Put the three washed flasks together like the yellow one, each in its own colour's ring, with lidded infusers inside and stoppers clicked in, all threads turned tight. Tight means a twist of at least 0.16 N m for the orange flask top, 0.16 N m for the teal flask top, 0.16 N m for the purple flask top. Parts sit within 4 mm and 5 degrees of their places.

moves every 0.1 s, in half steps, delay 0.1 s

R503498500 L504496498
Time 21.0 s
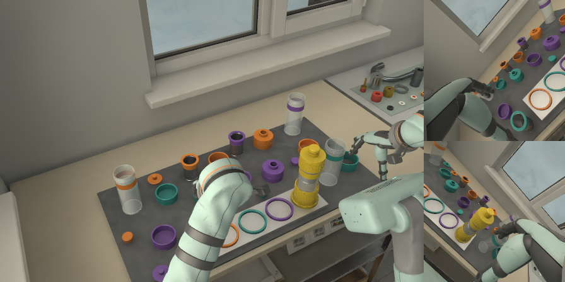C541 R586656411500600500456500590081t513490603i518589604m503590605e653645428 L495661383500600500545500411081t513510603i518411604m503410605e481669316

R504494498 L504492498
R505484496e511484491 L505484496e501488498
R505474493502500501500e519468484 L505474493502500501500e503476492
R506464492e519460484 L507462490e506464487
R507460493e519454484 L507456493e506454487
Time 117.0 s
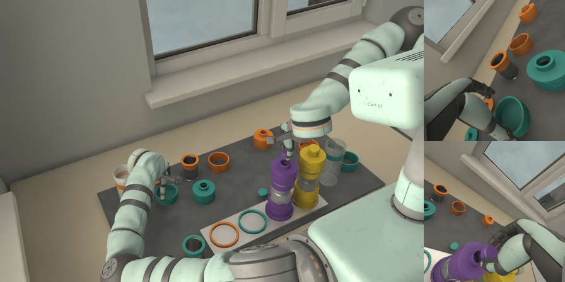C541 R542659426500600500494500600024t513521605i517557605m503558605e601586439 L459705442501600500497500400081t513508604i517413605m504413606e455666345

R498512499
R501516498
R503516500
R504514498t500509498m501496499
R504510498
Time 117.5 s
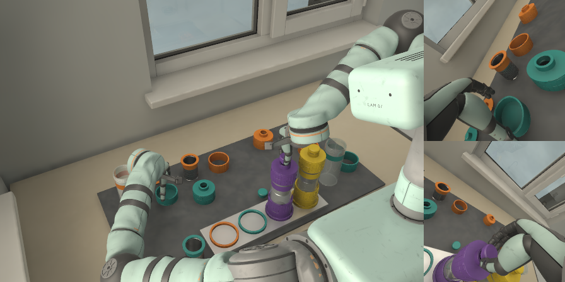C541 R541663426500600500495500600024t513521605i517557605m503558605e599588439 L459705442501600500497500400081t513508604i517413605m504413606e455666346

R503506500
R503502500
hold
hold
Rt501520494i500487496m500492497
R503500500t504535484i499477491m500487495
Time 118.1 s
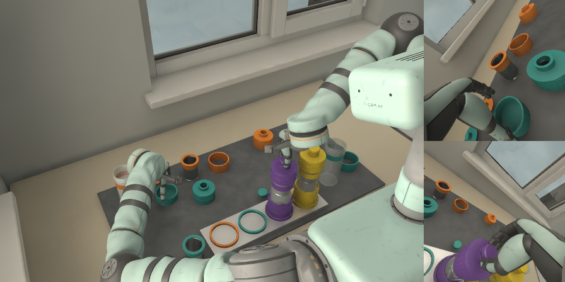C541 R541665426500600501494499600024t513521605i517557605m504557605e598589440 L459705442501600500497500400081t513508604i517413605m504413606e455666345

R503506500t506544474i499470485m500483492
R503510500
R504514498t506544474i501469484m502483492
R504520501i500469485
R504522501m502484494
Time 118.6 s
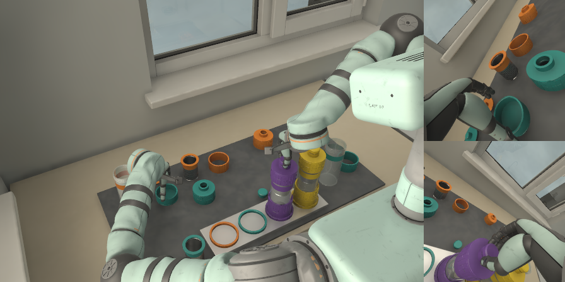C541 R541666426500600501495499600021t513523604i518556605m503556604e597590440 L459705442501600500497500400081t513508604i517413605m504413606e455666346

R502498501500500500500
hold
hold
hold
hold
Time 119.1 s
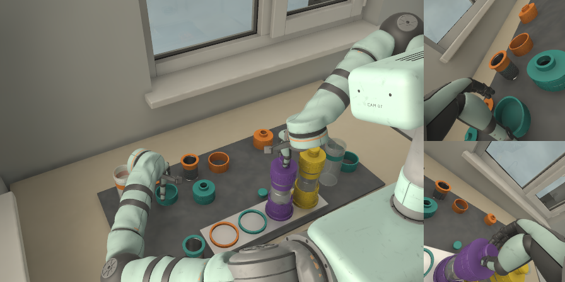C541 R541666426500600501495499600021t513523604i517556605m503557605e597589440 L459705442501600500497500400081t513508604i517413605m504413606e455666346

hold
R503498500
hold
R503496500
R503494500
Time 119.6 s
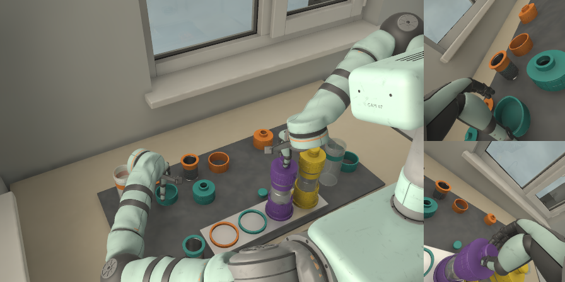C541 R541665426500600501495499600021t513523604i517556605m503557605e597589440 L459705442501600500497500400081t513508604i517413605m504413606e455666346

R503492500
R504488498
R504488498
hold
hold
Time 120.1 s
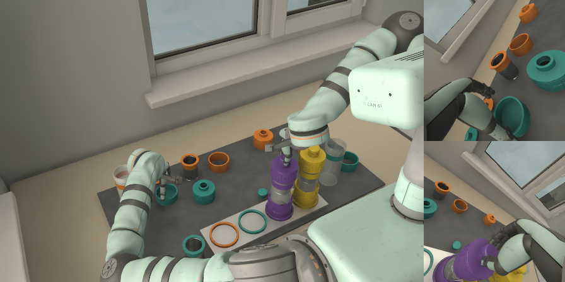C541 R541664426500600501495499600021t513523604i517556605m503557605e598588439 L459705442501600500497500400081t513508604i517413605m504413606e455666345

L503498500
R503500500t505539479i499473488m501485494 L505504503
R503506500t504533485i500477491m501488495 L507510505t500498500i500503500m500501499
Rt503526490i499482494m501490497 L505518503t500496500i500505500m500504499
Rt502517495i496489497m500493498 L503524500t500496501i500505500
Rt501506499i496498499m500497499 L503520500i500505500m500505500
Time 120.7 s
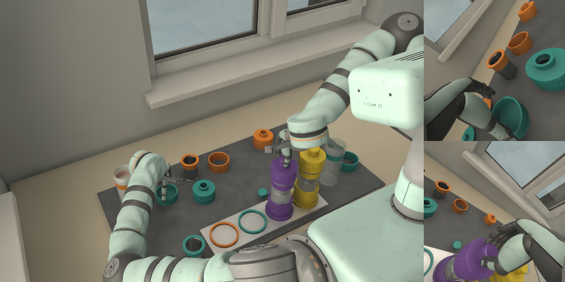C541 R541665427500600501495499600020t513523604i523553605m503558605e598589439 L460708443501600500497500400079t513507604i517417605m504415605e456667346

Rt501500500i499502500m500500499 L503512500t500498500i500505500m500506500
Rt501500500i500503500m501501500 L502508497t500498500i500505500m500506500
Rt501499499i499503500m500502500 L502504497i500505500m500506500
Rt500499499i500503500m500502500 L503500500t500498499i500505500m500505500
Rt500494500i500506500m500505500 Lt500497499i500505500m500505500
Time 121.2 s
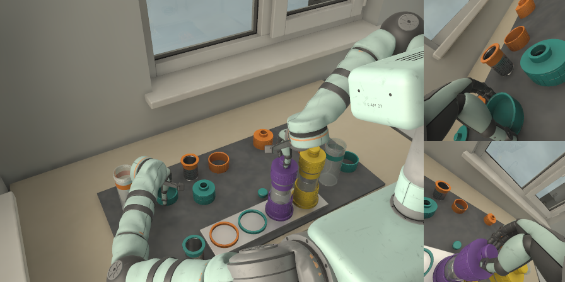C541 R541665426500600501495499600026t513520605i520558605m503559605e598589439 L460712443501600500497500400066t513502605i517424605m504423605e457669346

Rt500488500i499511500m500510500 Lt500501500i501500500m500505500
Rt500491500i499508500m501507500 Lt500499500i500501500m499500500
Rt500496500i498504500 Lt500493501i500503500m499500500
Lt500487501i500506500m500501500
Lt500487501i500507500m500503500
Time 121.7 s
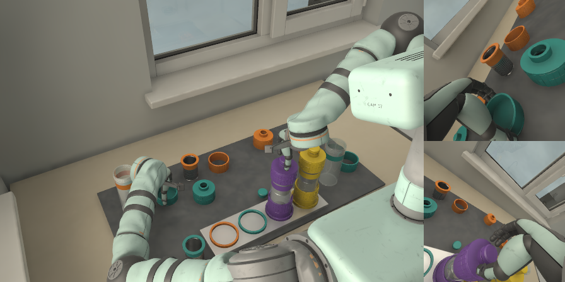C541 R541665426500600501495499600045t513510604i518567605m504568605e598589439 L460713443501600500497500400063t513502604i518426605m503426605e457669346

Lt500489501i500508500m500504500
hold
hold
R504498498
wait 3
R503486500t500501500m500499500 L503484500
R504470501 L504468498
R510456507 L507450493499504502500
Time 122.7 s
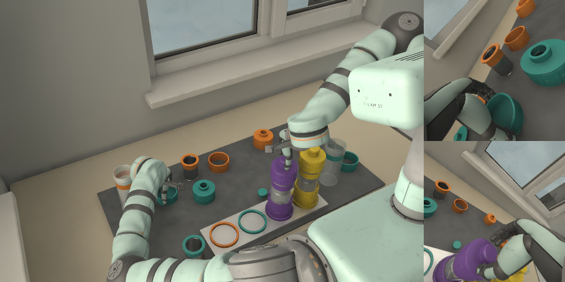C541 R541664426500600501495499600044t513511604i518567605m504568605e598588439 L460712443501600500496500400062t513501605i518427605m503426605e457668346

R517446517500498500500t500497500i500503500m500502500 L515436486499508502500
R532448538500492500500t500492500i500508500m500508500 L536434474500514500500
R548458556500486500500t500486500i500513500m500514500 L558440460500520500500
R562474568500482500500t500483500i500513500m500517500 L576454451500524500500
R572490575500480500500i500511500 L589466448500526500500
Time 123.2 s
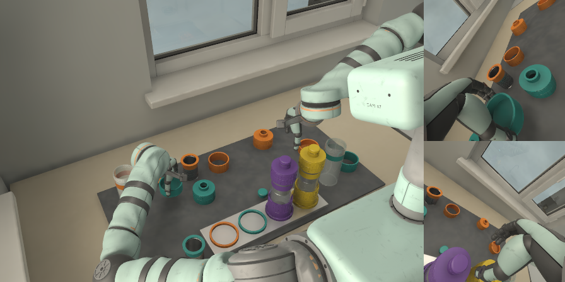C541 R547652435500600501489499599058t513504604i518575606m504575606e614582440 L467697437500600500486500401062t513501605i518427605m503426605e452662343

R577504574500478500500i500507499 L595480449498526499500
R578516570500476500500 L598494454498526499500
R579526565500476500500i500501500 L601506461498522499500
R579534561500476500500 L603514465498520499500
R577542557500476500500 L604520471500518497500e526536518
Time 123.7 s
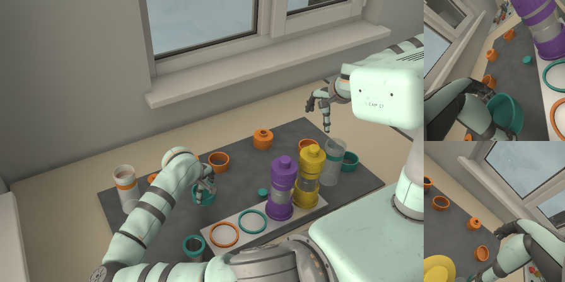C541 R568655455500600500467500594081t513492604i518587605m504587606e648591439 L492693425499600500464500407062t513501605i518427605m503426605e451663339

R575548550501476498500 L600526473500516497500e532542520
R573556542503476500500 L588530472498514499500e532540518
R569566537502476501500 L575528474500512500500
R564572531500476500500 L554520479
R559580524500476500500 L532512486
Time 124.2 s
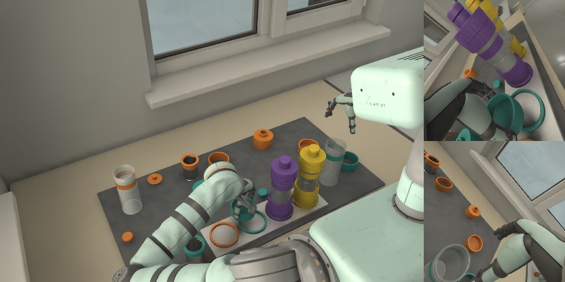C541 R588670469500600500446500584081t513492604i518587605m504587605e670602431 L518701418499600500451500413062t513501605i518427605m503426605e459673343

R549586517500478500500 L513506492
R538590512500480500500
R526582508500482500500 L500498497
R518572503500484500500
R510554500500490500500
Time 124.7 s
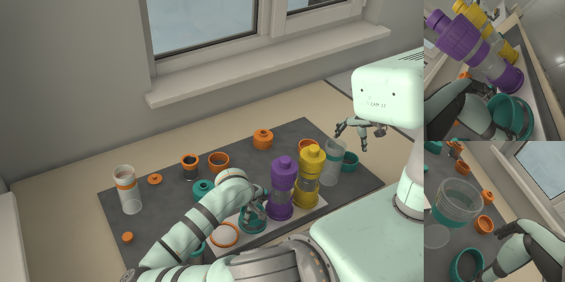C541 R601695474500600499430500571081t513492604i518587605m504587605e673610431 L522703416500600500450500413062t513501605i518427605m503426605e461675344

R504536498500494500500
R501516498 L500496497
R498502499
hold
Li499508500m501504500
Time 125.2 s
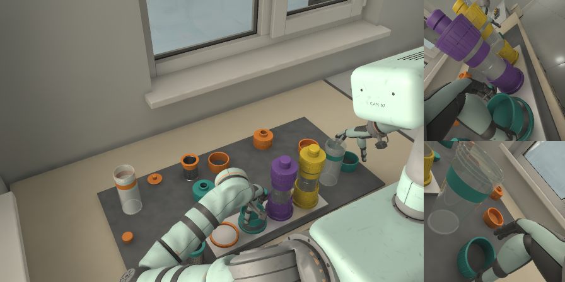C541 R603704475500600499426500567081t513492604i518587605m504587605e671614433 L522703416500600500450500413062t513501605i518427605m503426605e461675344

hold
hold
R498496496 L498498499
R495494497 L497498498
hold
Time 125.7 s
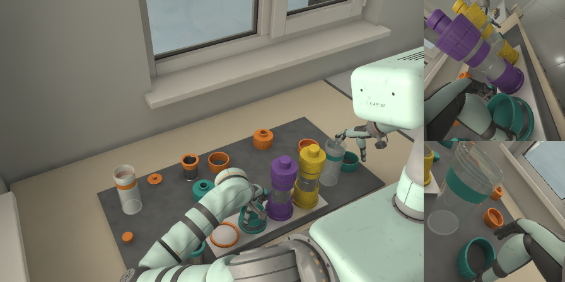C541 R602704474500600499426500567081t513492604i518587605m504587605e671614433 L522703416500600500450500413062t513501605i517427605m504427605e461675344

hold
hold
R500504497 L504502498
R500512497t500504500i500498500m500498499 L507508500
R500520497t500507500i500496500m500496499 L504514501
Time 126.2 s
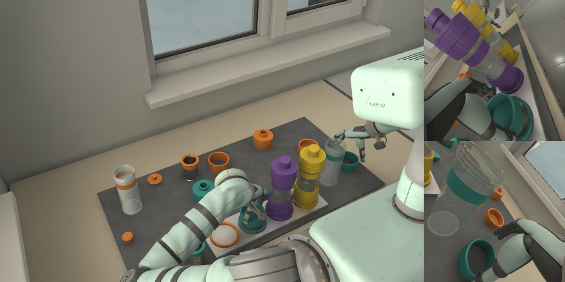C541 R602705474500600499426500567081t513492604i518586605m504587605e671614434 L522704416500600500450500413062t513501605i517427605m504427605e461675344

R500524497t500506500i500496500m500495500 L500516497
R500520497t500506500i500495500m500494500 L501516496
R500512497t500506500i500495500m500494500 L500516497
R500506497t500506500i500495500m500495500 L500512497
R500502497t500506500i500495500m500495500 L500506497
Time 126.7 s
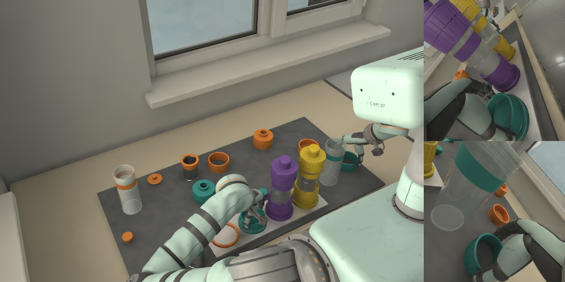C541 R602711474500600499426501567064t513502604i518579605m504579605e670619435 L523709416500600500450500413061t512501605i517427605m504426605e463678342

R500500497t500503500i500499500m500499500 L501504496
Rt500507500i500497500m500498500 Lt501492500i500505500m500503499
Rt500512500i500495500m500497500 Lt500497500i500502500m500501500
Ri500494501 L500502497t500501500i500499500m500499500
Rt500512500i500493500m500494500 Lt500501500i500499500
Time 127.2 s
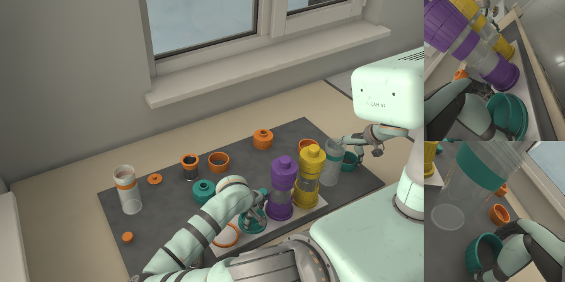C541 R602711474500600499426500567062t513503604i518577605m504578605e670619435 L523709416500600500450500413063t512501604i517426605m504426605e463678342

Lt500502500i500498500m500498500
Lt500502500i500498500m500497500
Lt500505500i500493500m500493500
Lt501505500i500490500m500490500
Lt501503500
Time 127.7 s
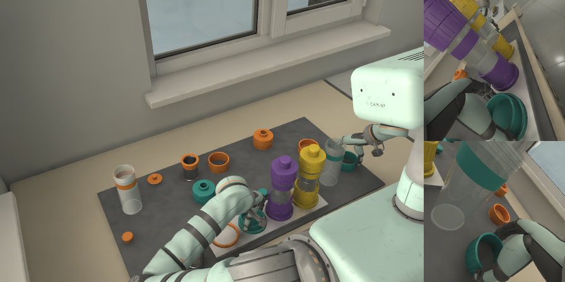C541 R602711474500600499426500567061t513503604i518577605m504577605e670619435 L523710416500600500450500413073t512506604i517420605m503420605e463679342

Lt501500500m500496500
L500496497t501496501i500503500m500503500
R500488497 L500486497t500495501i500503501m500501500
R498474499 L500474497502502501500t500492502i500506501m500503500
R494454501 L497460498500508500500t500499500i501500500m500500499
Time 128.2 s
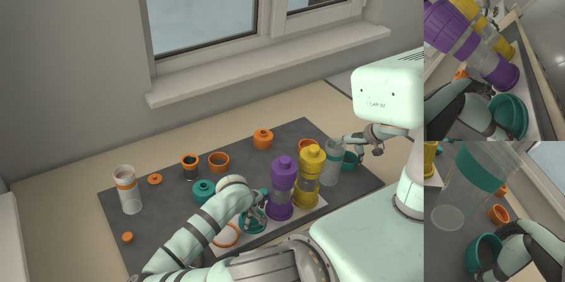C541 R602710474500600499426501567061t513503604i518577605m504577605e670619435 L523708416500600500450500413075t513504605i517417606m503416605e463678342

R488438504 L490448497500516500500t500497501i500502500m500502500
R471434514e485462504 L477444498500526500500t500503499i500499499
R449438523e467468519 L465448497500532500500t500501500
R429448531e451480531 L456454496500534500500t500496500i500502500m500502500
R415460533e438488539 L450460494498534499500t500501500i501500500m500501500
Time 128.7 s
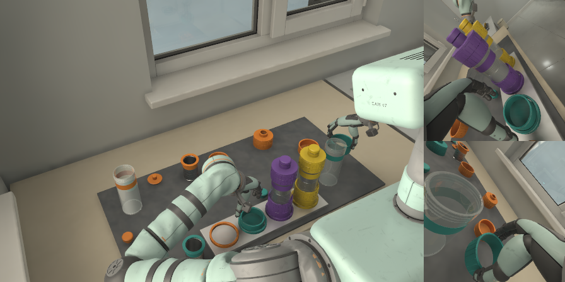C541 R593694479500600499426500567061t513503604i518577605m504577605e667610436 L517695416499600501433500426072t513503605i517419605m504418605e456667345

R409466531e430492541 L451466490498534499500t500498500i500503500m500501500
R407468527e423496539 L454470485500534500500t500502499i500498500m500499500
R406470522502500501500e422496533 L455474480500534500500t500501499i500498500
R405468516 L457476474500534500500
R407464507 L459480471500534500500
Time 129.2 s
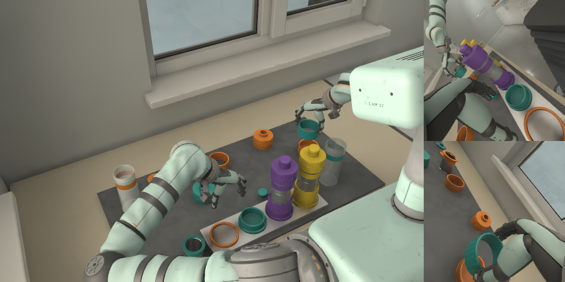C541 R568686487500600499426501567061t513503604i518577605m504577605e648607446 L504687413500600501412500452071t513502605i518418605m504419605e450658341

R408458499 L460484467500534500500
R410456488t501512500i499493501m500495500 L463490462499534502500
R412452475 L467496457497534500500
R420452461502508501500 L469502454497534500500e496496478
R425454450502516501500 L473508452500534500500
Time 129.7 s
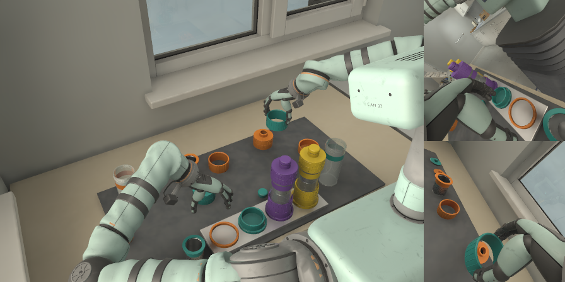C541 R542675484500600499426501567061t513503604i517577605m504577605e628604450 L493684403500600500401500483072t513503605i518418605m504418605e446652335

R432462437502522501500 L474514450500534500500
R437470426502528501500 L473520452499532502500
R447482419500532500500 L474524457499528502500
R456494413500532500500 L475524465499524502500
R465508407500530500500 L482520477499518502500
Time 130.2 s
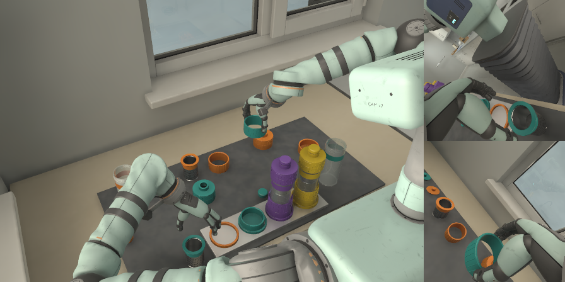C541 R525668465500600500445500584061t513503604i517577605m503577605e609596446 L485690390500600501401500513072t513503605i518418605m504418605e445652327

R474520405500528500500 L490512486499512502500
R483530407500524500500 L497504493
R490538407500518500500
R495544411500514500500 L503498500500500500500
R500548414499510502500
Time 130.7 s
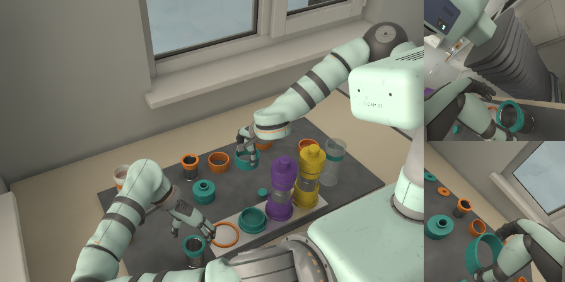C541 R518676439500600501466499594061t513503604i517577605m503577605e590594438 L483693388500600500402500520072t513503605i518418605m504418605e445652325

R505554417497508500500
R508558423498508499500
R513556436500508500500
R516550450500508500500
R516538467500506500500
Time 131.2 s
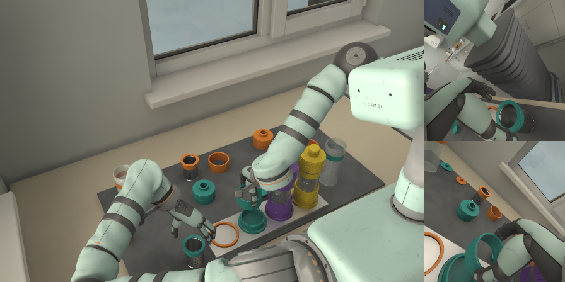C541 R519692419500600500474499597061t513503604i517577605m503577605e574602432 L483693388500600500402500520072t513503605i518418605m504418605e445652325

R515526482500504500500
R510512493
R505502496498502499500
hold
hold
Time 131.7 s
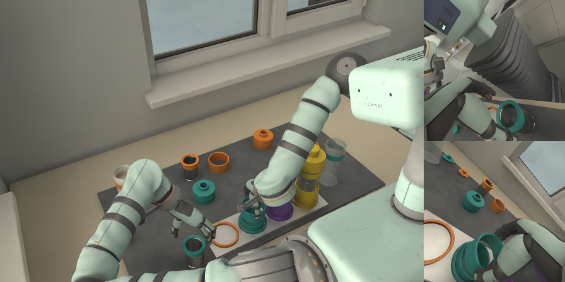C541 R522697415500600500477500597061t513503604i517577605m503577605e570606430 L483693388500600500402500520072t513503605i518418605m504418605e445652325

hold
Rt499512500
R504496501
R506496502 L506496499
hold
R503498500
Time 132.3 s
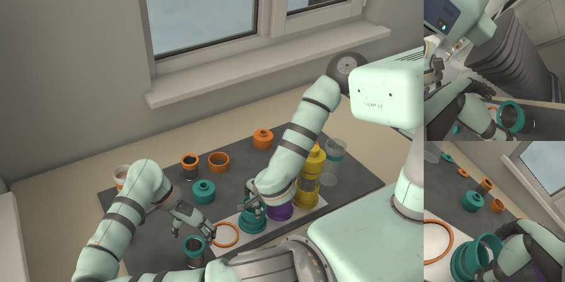C541 R522697416500600500477500597061t512503604i517577605m503577605e571606430 L483693388500600500402500520072t513503605i518418605m504418605e445652325

hold
hold
R501502498500500503500
R500506497
R501510496
R501512498
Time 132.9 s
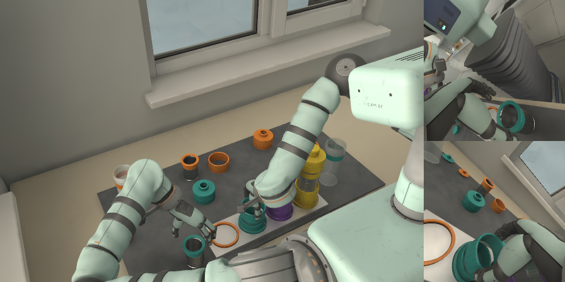C541 R521699415499600500477500597061t512503604i517577605m503577605e570607430 L483693388500600500402500520072t513503605i518418605m504418605e445652325

R503510500
R503504500
R503500500
Rt501509500i500495500m500496500
Rt500503500i500498500m500499500
Rt500499500i500501500m500501500
Rt500499500i500501500m500501500
R503496500t500498500i500502500m500502500
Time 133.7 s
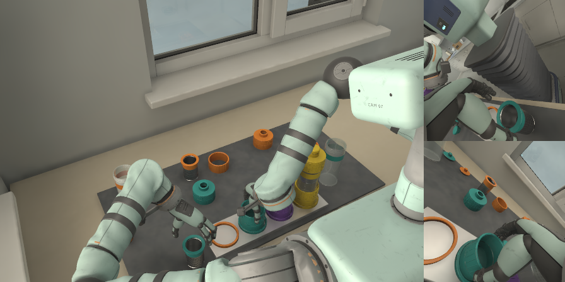C541 R521701415499600500477500597064t512502604i517578605m503578605e569609430 L483693388500600500402500520072t513503605i518418605m504418605e445652325

R503486500t500498500i500503500m500503500
R503472500t500493500i500506500m500506500
R502448504500498500500t500492500i500507500m500507500
R502428511t501498500i500499500m500500501
R500418532500496500500t501500500i500498500m500499500
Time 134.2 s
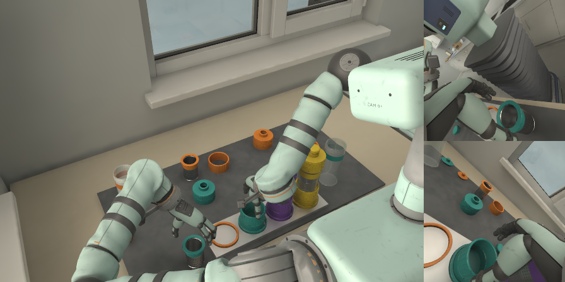C541 R521693416499600500476500597079t512494604i517586605m503585605e571604430 L483693388500600500402500520072t513503605i518418605m504418605e445652325

R497418552500494500500m500498500
R499428570500492500500
R504442584500492500500
R515458594500492500500
R525470596500492500500e568502536
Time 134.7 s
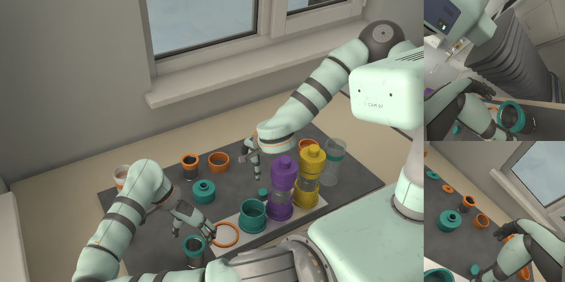C541 R521674434499600500470500595075t513495604i517583605m503583605e586591435 L483693388500600500402500520072t513503605i518418605m504418605e445652325

R538484595502492501500t500501500
R549496591502492501500
R560510582501492498500
R571520572501494498500
R578530560502494501500
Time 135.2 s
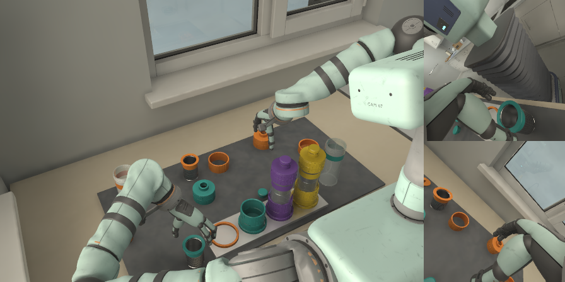C541 R533674459500600500463500593074t513496604i517583605m503583605e606593444 L483693388500600500402500520072t513503605i518418605m504418605e445652325

R579540548
R572546536500498500500
R558548526
R536538518
R519524511
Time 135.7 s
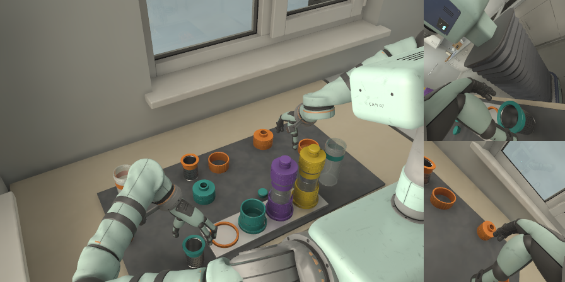C541 R552686471500600500460500592074t513496604i517583605m503583605e623600449 L483693388500600500402500520072t513503605i518418605m504418605e445652325

R508512503
hold
hold
hold
hold
R504488498500496500500
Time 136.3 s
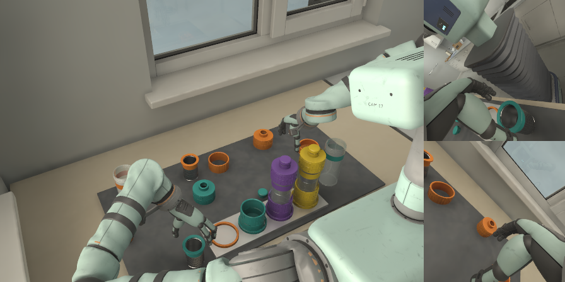C541 R553688472500600500460500592074t513496604i517583605m503583605e625602449 L483693388500600500402500520072t513503605i518418605m504418605e445652325

R509476494500494500500
R519458487500488500500
R531444480500482500500
R551442473500476500500
R568448467500470500500
